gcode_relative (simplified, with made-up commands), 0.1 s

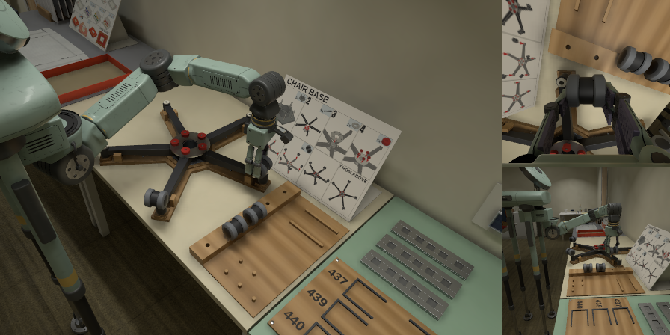R 642 -292 141, 0 3 -100, -95 -31 -1, 52. Base. Camera 38 -827 828, 55 51 -66, 71 -70 6

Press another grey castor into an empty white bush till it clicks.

G91 G1 X2.7 Y27.7 Z0.0 A0.0 B-0.1 C7.6 S42.8
